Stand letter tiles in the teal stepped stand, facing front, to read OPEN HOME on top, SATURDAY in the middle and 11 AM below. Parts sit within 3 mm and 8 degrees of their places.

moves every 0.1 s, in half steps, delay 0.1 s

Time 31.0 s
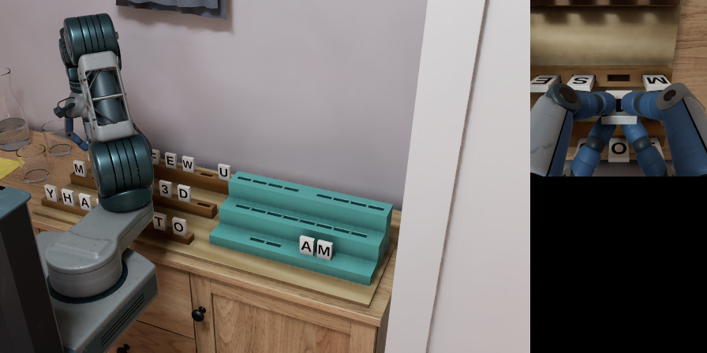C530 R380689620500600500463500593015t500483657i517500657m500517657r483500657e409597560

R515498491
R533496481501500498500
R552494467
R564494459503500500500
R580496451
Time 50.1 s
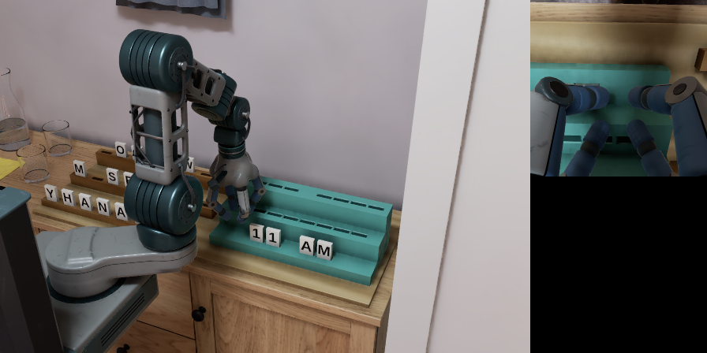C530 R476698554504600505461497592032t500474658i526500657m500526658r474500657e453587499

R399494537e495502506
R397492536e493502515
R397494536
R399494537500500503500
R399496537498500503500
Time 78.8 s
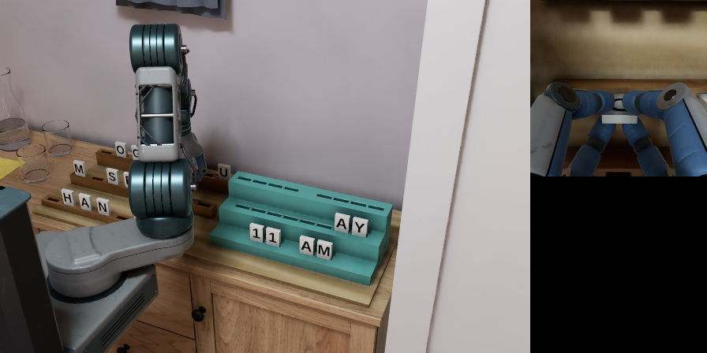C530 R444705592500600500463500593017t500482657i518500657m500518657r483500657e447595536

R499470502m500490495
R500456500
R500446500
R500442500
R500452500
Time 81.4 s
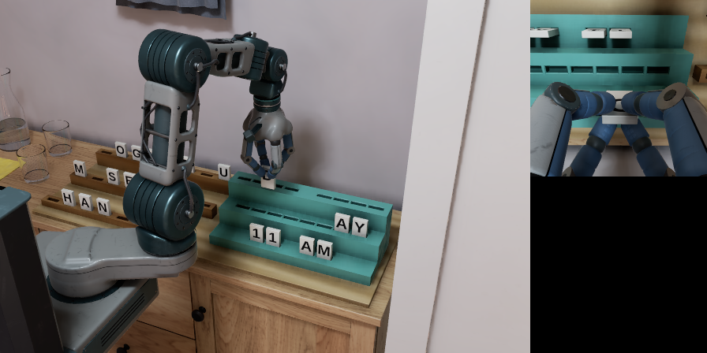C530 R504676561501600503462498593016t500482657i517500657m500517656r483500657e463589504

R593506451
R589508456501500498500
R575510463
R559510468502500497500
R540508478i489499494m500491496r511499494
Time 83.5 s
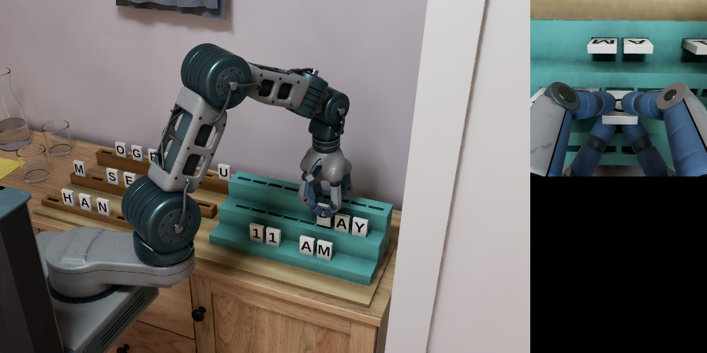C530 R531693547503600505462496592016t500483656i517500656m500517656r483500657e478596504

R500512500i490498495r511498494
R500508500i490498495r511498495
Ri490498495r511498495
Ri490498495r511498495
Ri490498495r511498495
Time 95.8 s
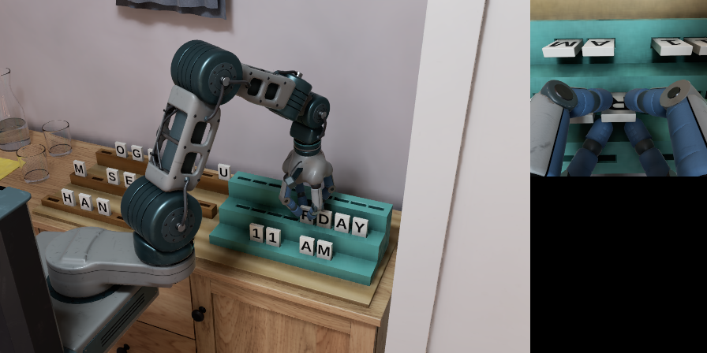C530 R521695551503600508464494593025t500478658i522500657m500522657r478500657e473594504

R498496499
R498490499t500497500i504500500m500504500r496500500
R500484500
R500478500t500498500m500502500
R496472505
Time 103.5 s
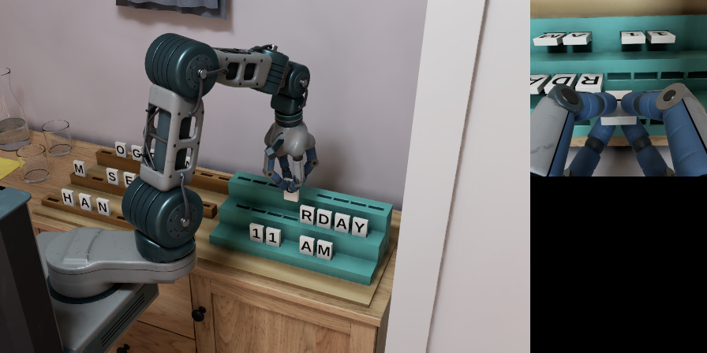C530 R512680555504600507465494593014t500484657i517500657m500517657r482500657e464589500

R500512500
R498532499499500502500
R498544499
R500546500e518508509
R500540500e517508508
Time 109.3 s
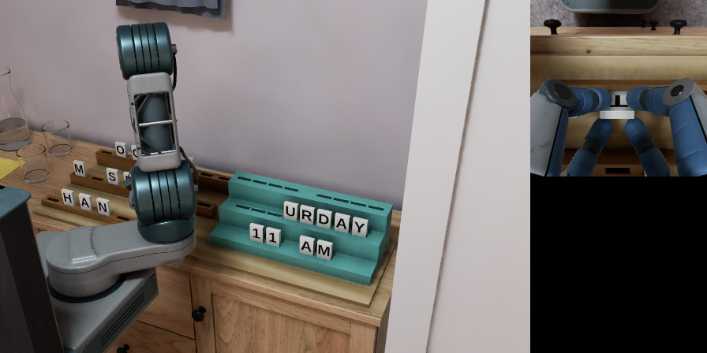C530 R432709565500600500463500593024t500479657i523500657m500522658r478500657e445589519

Rt500505500i496500500m500495500r505500500
Rt500505500i496500500m500495500
R500500500t500500499i496500500m500497500r499500500
Rt500502499i499500500m500497499r503500499
R500500500t500505497i495500497m500493496r508500496
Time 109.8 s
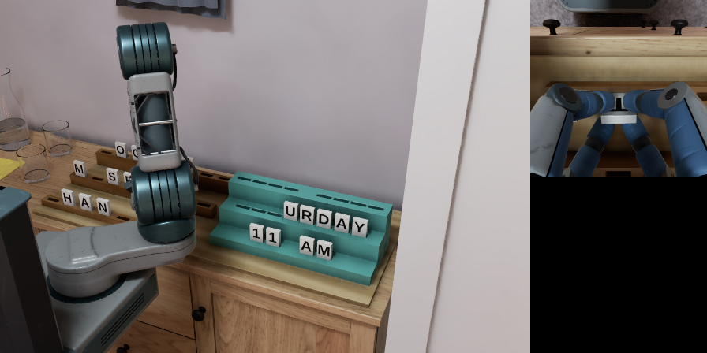C530 R432709565500600500463500593018t500481658i519500658m500518658r480500658e445589519

R500494500t500509496i491500495m500488494r513500494
R500484500t500509496i488500494m500487493r513500494
R500470500i489500495
R500458500
R500446500
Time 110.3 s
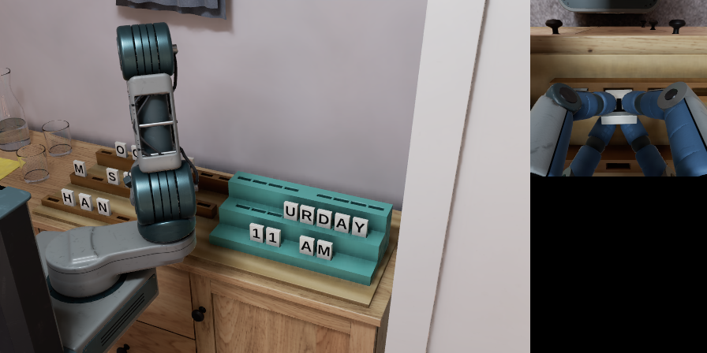C530 R432703565500600500463500593014t500483657i518500657m500516657r483500657e446588514

R500442500
R500452500499500502500
R500466500
R502480501
hold
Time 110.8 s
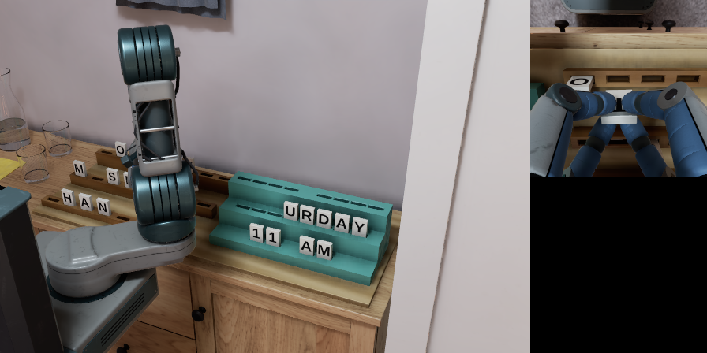C530 R432692565499600500463500593014t500483657i518500657m500516657r483500657e448587507

R500500500
hold
R503500500
R517496498501500498500
R535492497
R556488494503502500500
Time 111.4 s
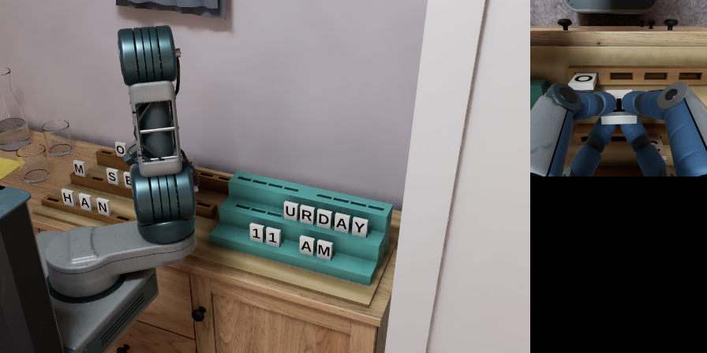C530 R436691565500600500463500593014t500483657i518500657m500516657r483500657e449587505

R575482493503502500500
R593478492
R606476492502500497500
R611476492
R610476490502502497500
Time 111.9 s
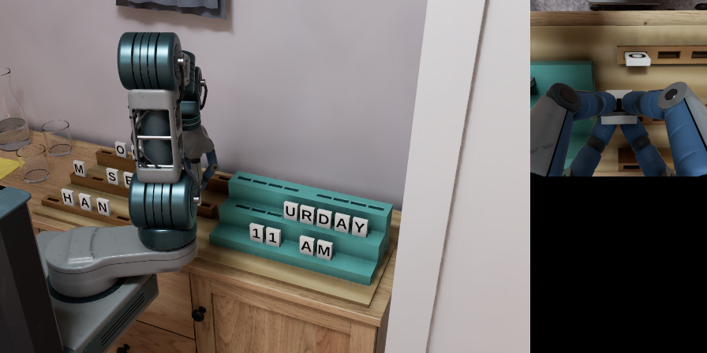C530 R460685563501600503464498593014t500483657i518500657m500516657r483500657e452587497

R611478492502502497500
R611478492
R610480490502500497500
R604482491504502498500e529508505
R590488493e531510506
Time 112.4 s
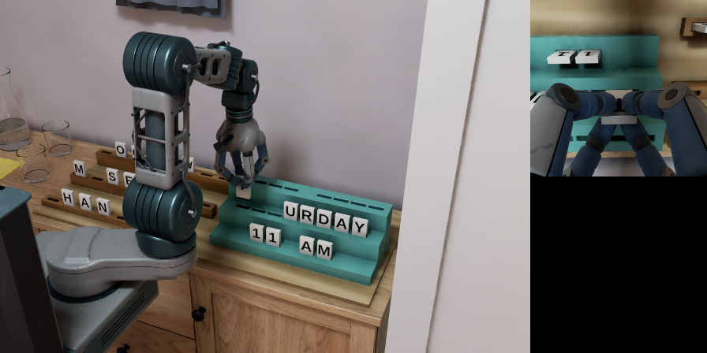C530 R490680560502600505465496593014t500483657i518500657m500516657r483500657e457588498

R572494493502500497500
R551500497502500497500
R531502499502502497500
R516502500
hold
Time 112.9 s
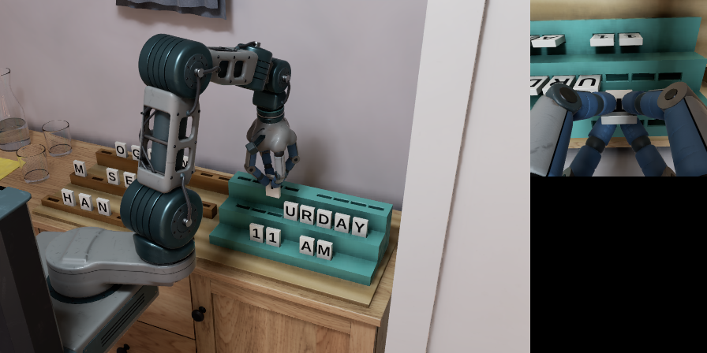C530 R502679559503600507465495594014t500483657i518500657m500516657r483500657e461589499

R500500500
Rt500507497i490499495r511499495
R500504500i489499495r511499495
R500520500i489499495r511499495
R500538500i490499495r511499495
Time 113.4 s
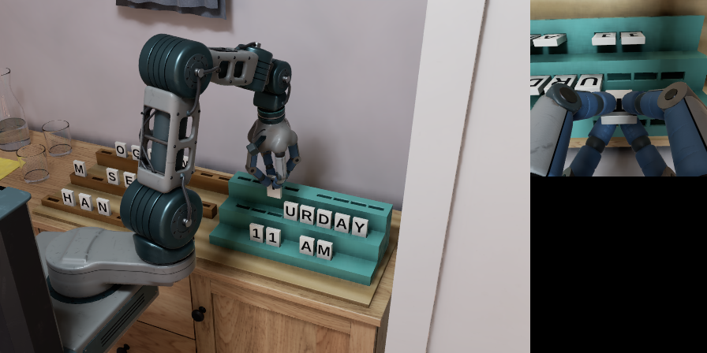C530 R502681559503600507465495594014t500483657i518500657m500516657r483500657e462589500

R500548500i490499495r511499495
R500546500i490499495r511499495
R500536500i490499495r511499495
R500526500i490499495r511499495
R500520500i490498495m499489495r511498495
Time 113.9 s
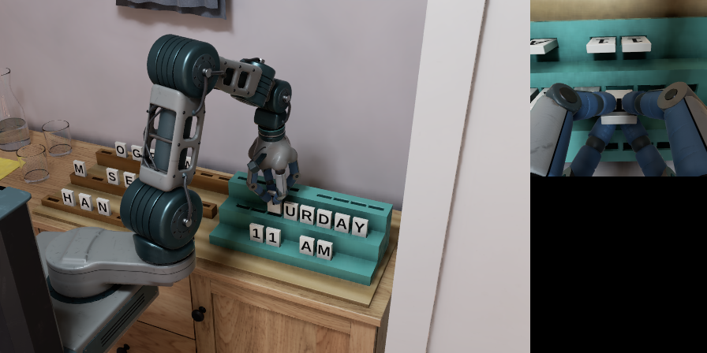C530 R502692559503600507465495594014t500483657i518500657m500516657r483500657e464591504

R499516502i490498495r511498495
R500512500i490498495r511498495
R500510500i490498495r512498494
Ri490498495m499489494r512498494
Ri490498495m499489494r512498494
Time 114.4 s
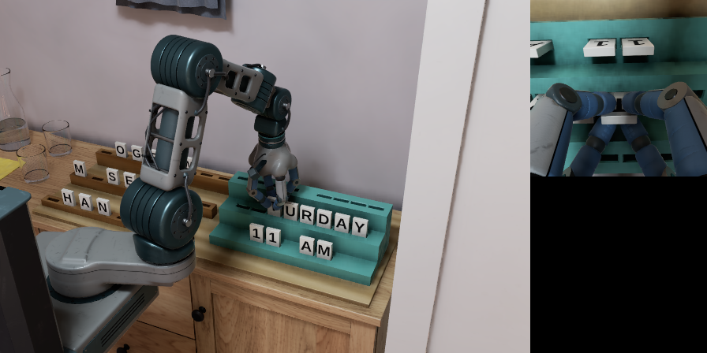C530 R502695559503600507465495594014t500483657i518500657m500516657r483500657e465591505

Ri490498495m499489494r511498494
Ri490498495m499489495r511498495
Rt500506498i492499496m500492496r509499496
Rt500502499i497500499m500497499r503500499
Rt500499500i501500500m500501500r499500500
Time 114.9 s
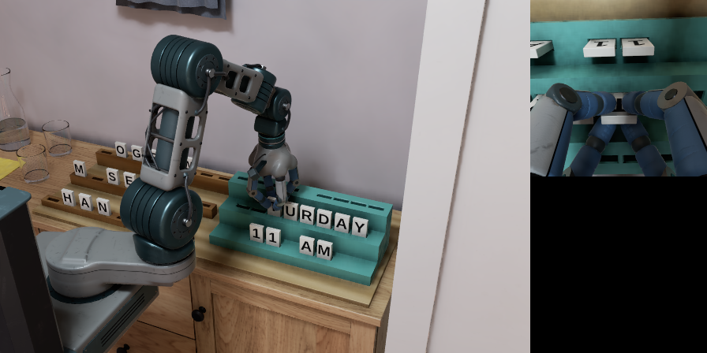C530 R502695559503600507465495594015t500483657i518500657m500517657r483500657e465591505

Rt500497500i503500500m500503500r497500500
Rt500497500i503500500m500503500r497500500
hold
Rt500498500i502500500
Ri500500499m500502500r499500500
Ri500500501r499500500
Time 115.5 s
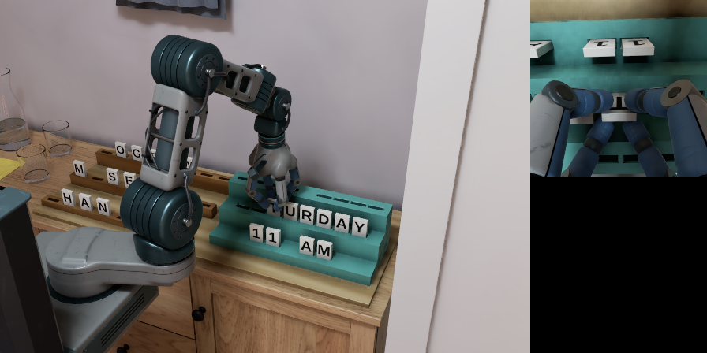C530 R502695559503600507465495594022t500479657i522500657m500520657r479500657e465591505

Rt500499500i500500501m500502500r499500500
R498500499t500497500i502500501m500503500r497500500
R498496499i502500500
R500490500t500497500i504500500m500504500r496500500
R500484500t500498500
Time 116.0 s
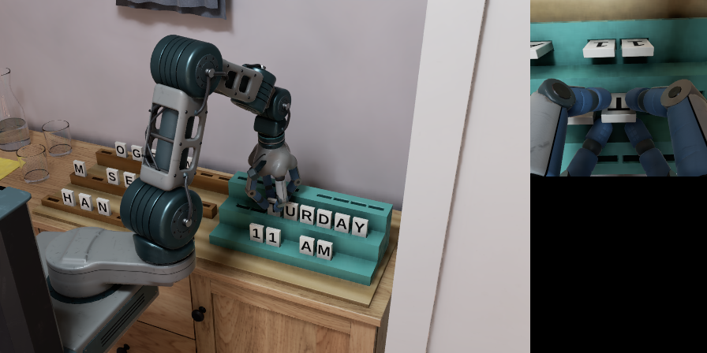C530 R502694559503600507465495594029t500476657i523500658m500523658r476500658e465591504

R498478499
R493472502
R482468503
R456478511499498502500
R428490517
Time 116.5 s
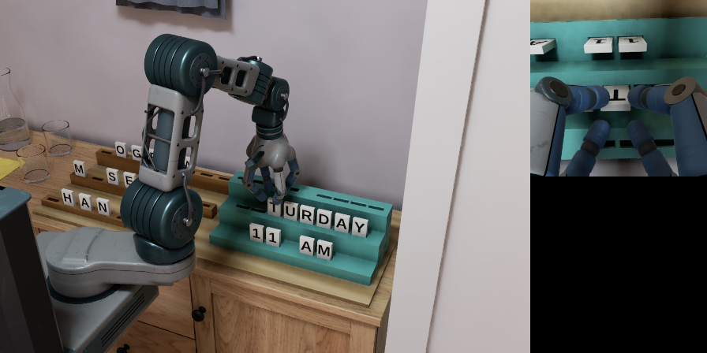C530 R499688560503600507465495594033t500474657i526500658m500526658r474500658e461589501

R409498522
R397502523497500500500
R393504525
R393504525
R393504525498498503500
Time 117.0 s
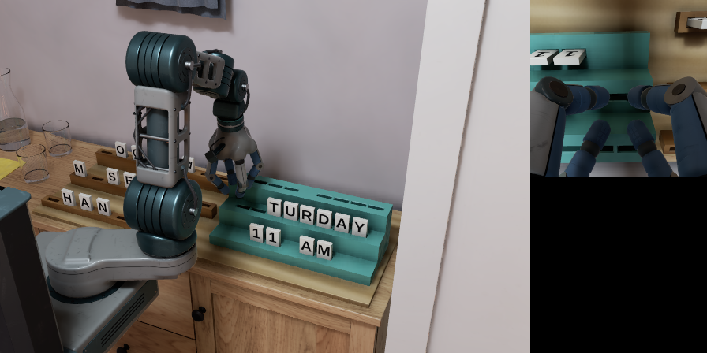C530 R474688566503600506465496594033t500474657i526500658m500526658r474500658e453587501

R394504523
R393506525
R393508525499500502500
R393506525
R393508525498498503500
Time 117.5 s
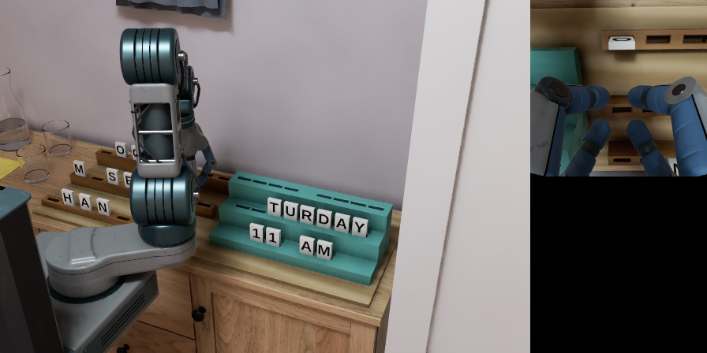C530 R445689572502600504464497593033t500474657i526500658m500526658r474500658e448587508

R394508523
R394508523
R393508525499500502500
R393508525
R393510525e458514553
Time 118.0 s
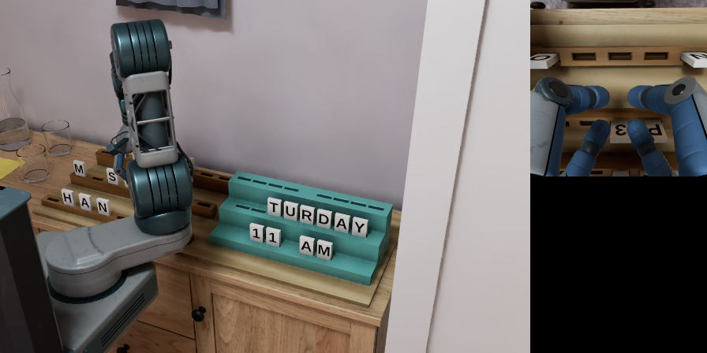C530 R417691578501600502464498593033t500474657i526500658m500526658r474500658e439588522

R394510523499498502500
R399510522
R402510524
R417510521499500502500
R434508516
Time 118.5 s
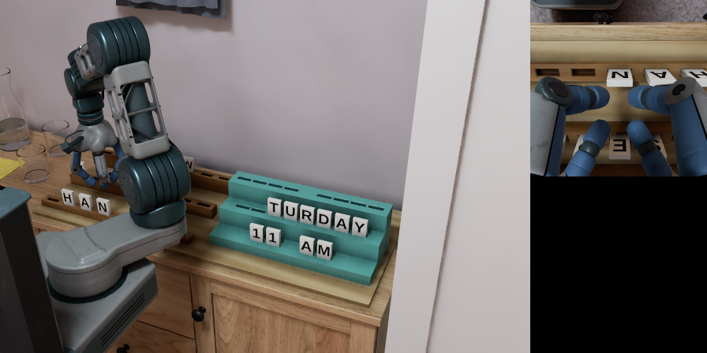C530 R390694585501600501463499593033t500474657i526500658m500526658r474500658e426592536

R453506511
R469504506499498502500
R485502503
R496502502500500503500
R500500500
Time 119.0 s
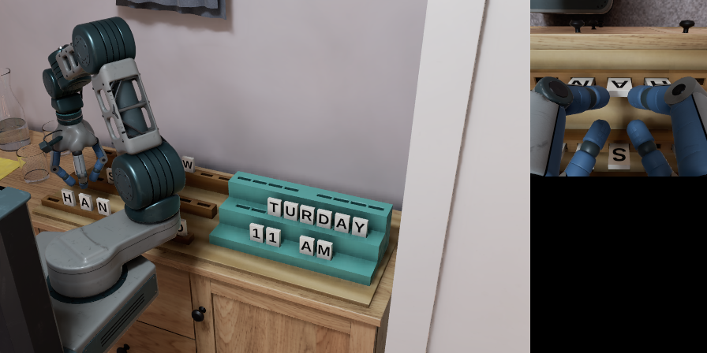C530 R380695587501600500463500593033t500474657i526500658m500526658r474500658e421593540

hold
hold
hold
R502522501
R502544501
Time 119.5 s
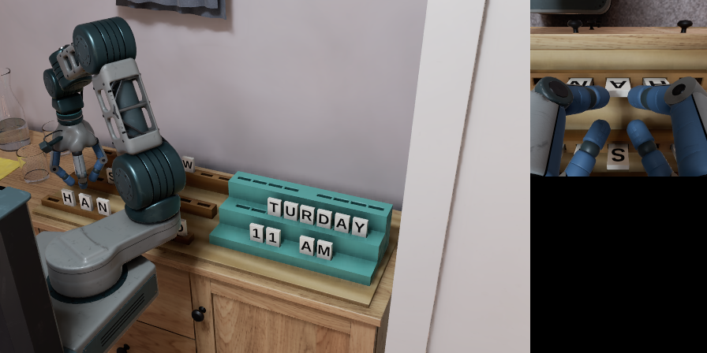C530 R381697587500600500463500593033t500474657i526500658m500526658r474500658e421594540

R502554501
R500550500500500500500t500505500i495500500m500495500r505500500
R500540500
R500526500t500505500i495500500m500495500r505500500
R500512500t500505500i495500500m500495500r505500500
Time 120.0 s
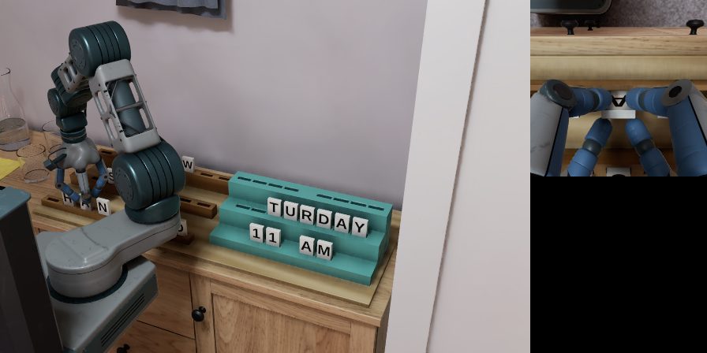C530 R381709587500600500463500593024t500479657i522500658m500522658r478500658e417597545

Rt500505500i495500500m500495500r505500500
Rt500505500i495500500m500495500r505500500
Rt500501499i499500499m500499499r501500499
Rt500503498i495500497m500494497r506500497
Rt500506496i490500494m500490494r510500494
R500494500t500508496i487500494m500487494r513500494
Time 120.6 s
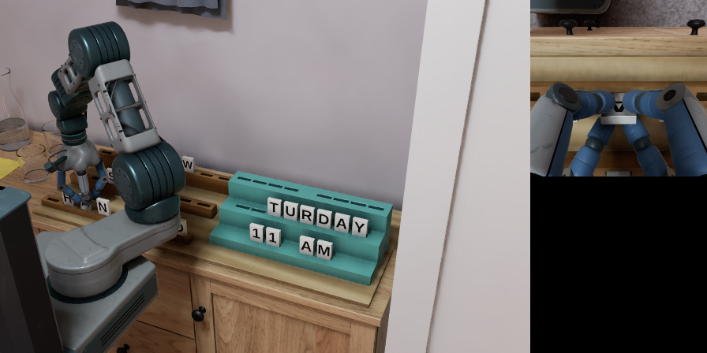C530 R381709587500600500463500593017t500482657i518500657m500518657r481500658e417597545

R500484500
R500468500i489500495m500489495
R500456500
R500446500
R500444500
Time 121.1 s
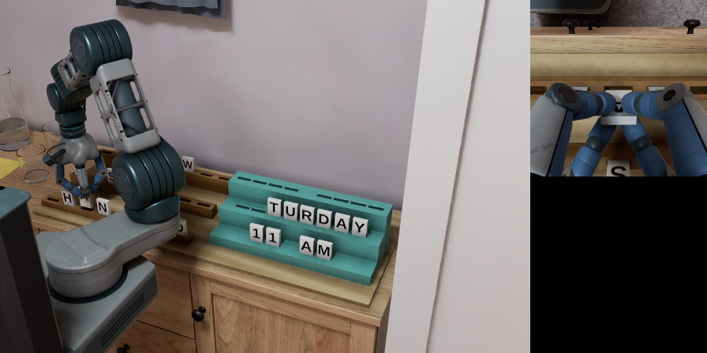C530 R381701587500600500463500593015t500483657i517500657m500517657r483500657e420594541

R500452500
R500464500
R500480500
hold
hold
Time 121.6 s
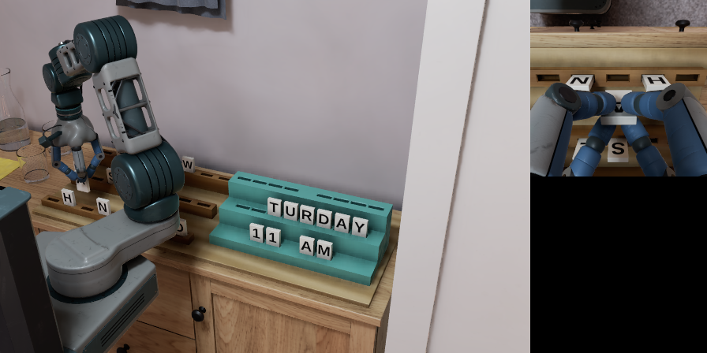C530 R381692587500600500463500593015t500483657i517500657m500517657r483500657e422592538

hold
R517498495
R536494493501500498500
R556492488
R571490485
